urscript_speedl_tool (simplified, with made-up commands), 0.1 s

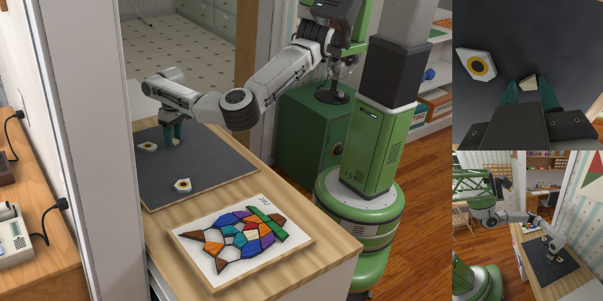R -165 790 1268, 0 100 0, 54 0 84, 42. Base. Camera 818, 1 55 84, 100 -3 0

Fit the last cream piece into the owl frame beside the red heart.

speedl(in_tool([0.000, 0.000, 0.000, 0.00, 0.00, 0.00]), a=5)
rq_move(178)
set_base([0.000, 0.000, 0.00])
